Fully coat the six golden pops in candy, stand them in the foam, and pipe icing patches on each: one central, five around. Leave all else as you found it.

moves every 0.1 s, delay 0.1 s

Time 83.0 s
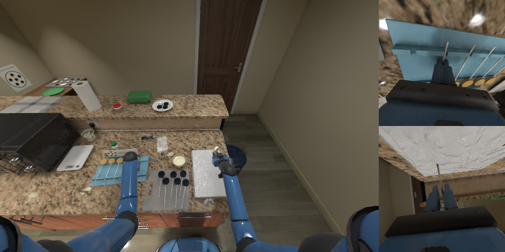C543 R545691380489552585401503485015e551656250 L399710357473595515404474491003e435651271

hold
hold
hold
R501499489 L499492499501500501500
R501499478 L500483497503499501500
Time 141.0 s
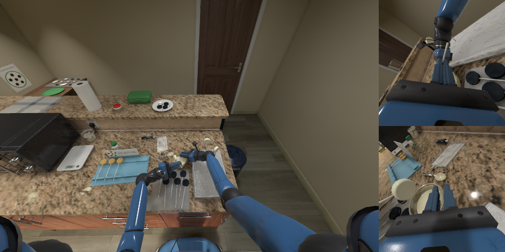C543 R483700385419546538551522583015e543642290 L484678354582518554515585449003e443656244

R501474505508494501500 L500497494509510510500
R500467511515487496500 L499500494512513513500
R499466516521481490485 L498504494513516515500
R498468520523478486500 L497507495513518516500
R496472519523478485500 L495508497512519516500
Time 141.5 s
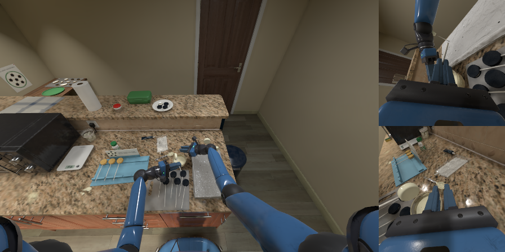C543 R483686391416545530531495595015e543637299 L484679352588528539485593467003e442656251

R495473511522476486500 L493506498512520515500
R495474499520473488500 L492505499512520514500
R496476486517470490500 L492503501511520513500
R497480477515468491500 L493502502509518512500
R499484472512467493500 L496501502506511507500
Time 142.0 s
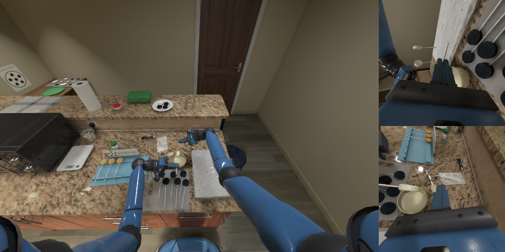C543 R481672391418557507477457587000e541627309 L480682351588545514454589500003e440653265

R500486469510466494515 L499500500502504502500
R500488466509465495500
R499491463508464497500
R500500460506464499500 L500499500
R501511459504466499500
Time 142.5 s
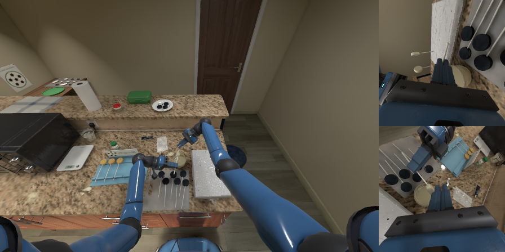C543 R480666373432566468428447545015e536620314 L479682351587548510451587506003e440653266

R502524471507473496500
R502530486510482494500
R502520495507491496500
R501507498502497498500
hold
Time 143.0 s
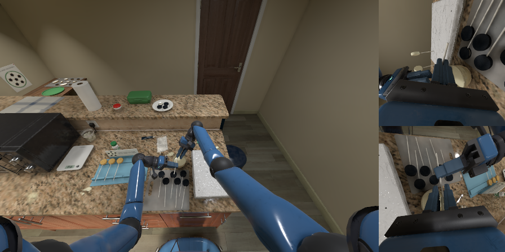C543 R481677363451575455414450510015e531619313 L479682352587548510451587505003e440653266

hold
hold
hold
hold
hold
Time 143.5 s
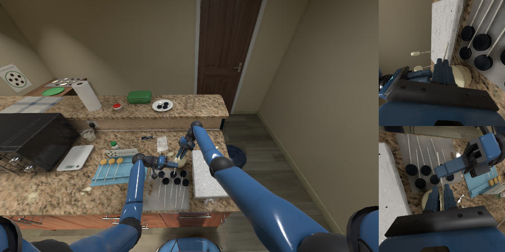C543 R481677363451575455414450510015e531619313 L479682352587548510451587505003e440653266

hold
R495507496
R490513493
R489515491500501500500
R490513492
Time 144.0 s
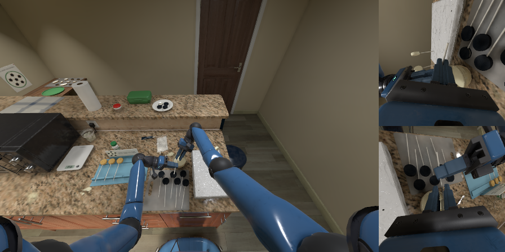C543 R479680361451575455414450510015e530620313 L479682352587548510451587505003e439653266

R495509494
R499503498
hold
R500499500500500500491
hold
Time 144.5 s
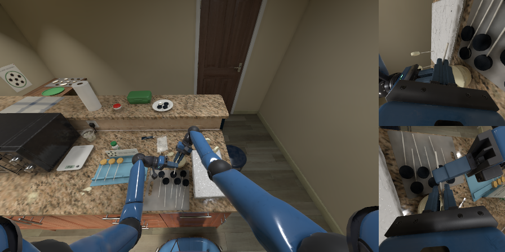C543 R476683359451575455414450511015e529621311 L479682352587548510451587505003e440653266

hold
R500500500
hold
hold
hold
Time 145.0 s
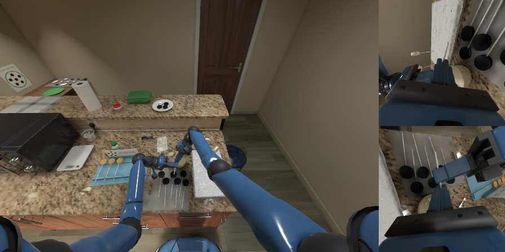C543 R476683359451575455414450511003e529621311 L479682352587548510451587505003e440653267

hold
hold
hold
R500499501
hold
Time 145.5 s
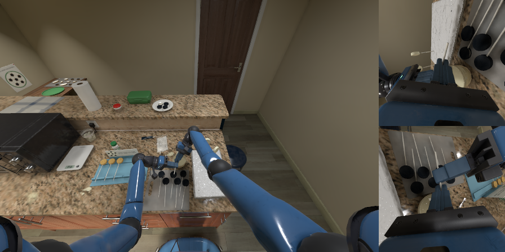C543 R476683359451575455414450511003e529621311 L479682352587548510451587505003e440653267

hold
hold
hold
hold
hold
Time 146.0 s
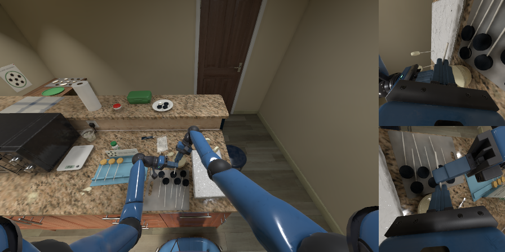C543 R476683359451575455414450511003e529621312 L479682352587548510451587505003e440653267

L500500499500500500512
hold
hold
hold
hold
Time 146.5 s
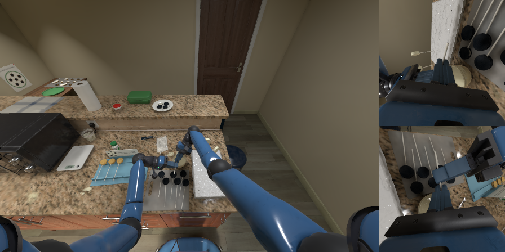C543 R476683360451575455414450511003e529621312 L479682352587548510451587505014e440653266

hold
L496498499501500501500
L485492499503497501500
L471489499506494504500
L455494500508492511500
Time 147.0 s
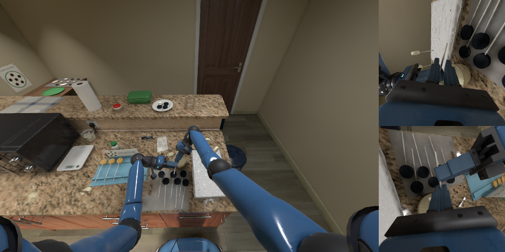C543 R476683359451575455414450511003e529621312 L476681351586549513450586506015e439653265

R502498496500498503500 L442501501509491518500
R509495487500491512500 L435508503507490523500
R516493481503486519500 L432514503505490527485
R516493482511487522500 L431517503502492529500
R514494485519489521500 L430519502499493531500
